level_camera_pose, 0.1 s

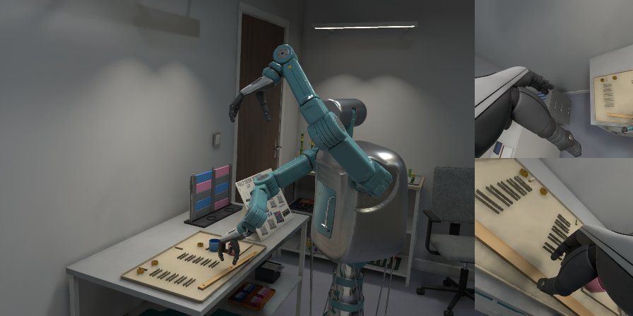R -10 698 1549, 0 100 0, -84 0 54, 25, tips 15 19 124, 15 75 125, 6 43 75. L 48 125 1382, 0 100 0, 99 0 16, 96, tips 15 12 123, 21 -106 124, 4 -106 125. Base. Camera 750, 1 18 98, 100 -4 0
R498675637500600500416500554025t500500500i500500500m500500500 L512531596500600500599500516096t500500500i500500500m500500500 B500500500

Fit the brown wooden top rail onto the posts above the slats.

R498676637500600500416500554023t500503500i500497500
